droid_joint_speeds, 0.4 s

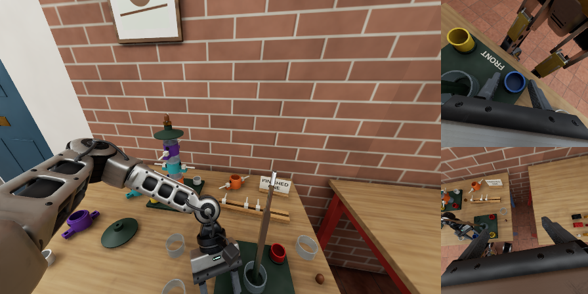R joints 140 74 -83 120 -67 98 34, 339 -267 434, 54 20 -82, 34 -94 0, 110. L joints 88 45 -117 117 -63 54 -84, 258 87 39, -46 -41 -79, -67 74 0, 59. Torso joints 312. Base. Camera 124 36 497, 83 36 -43, 40 -92 0

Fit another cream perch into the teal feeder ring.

[0.00, 0.00, 0.00, 0.00, 0.00, 0.00, 0.00, 0.00, 0.05, 0.06, 0.04, 0.00, 0.07, 0.09, -0.04, 0.46, 0.000, 0.000, 0.000, 0.000]
